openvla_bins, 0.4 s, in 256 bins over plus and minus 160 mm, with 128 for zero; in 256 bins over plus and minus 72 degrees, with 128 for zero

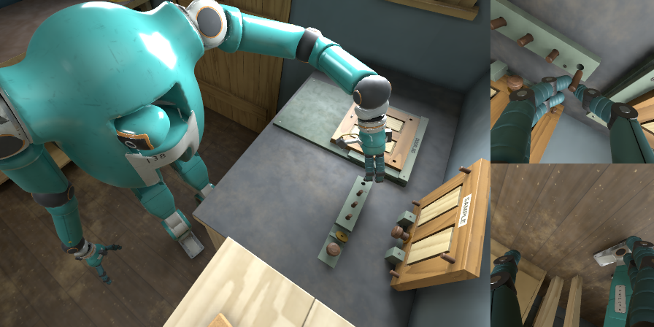R -594 450 1035, 21 65 73, -13 -72 68, 126, tips 0 -75 146, 12 74 147, -12 74 147. L 348 29 633, 30 79 54, 22 -60 77, 5, tips 0 10 145, 12 -8 147, -12 -17 147. Base. Camera 1461, -1 -55 -83

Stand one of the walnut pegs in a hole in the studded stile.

128 128 128 128 128 128 255 128 128 128 128 128 128 128 128 128 118 77 147 128 121 117 0 128 128 128 128 128 128 128 128 128 128 128 128
